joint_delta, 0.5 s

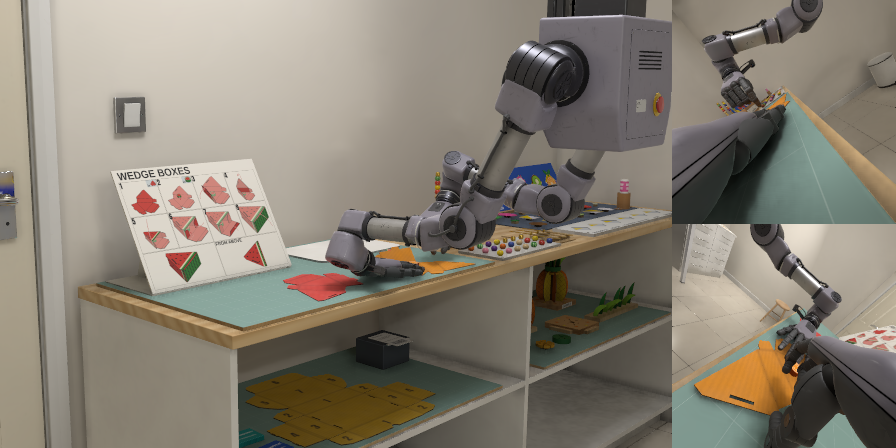R joints 22 1 87 49 -105 -79, 491 -145 835, -1 14 -99, -5 99 14, 33, tips 15 13 111, 24 79 112, 5 44 74, -11 40 66, -27 37 59. L joints 23 -4 66 56 -91 -91, 478 49 757, -5 -38 -92, 4 92 -39, 31, tips 56 -104 74, 30 -145 96, 5 -155 100, -20 -146 95, -44 -122 84. Torso joints 472. Base. Camera -736 1781 1297, 62 -77 -17, -78 -63 0

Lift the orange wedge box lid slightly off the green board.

R499500485496510489501t499500500i500500500m500500500r500500500l500500500 L498493500472502510485t500500500i500503504m500509509r501506507l500501502 B500500500
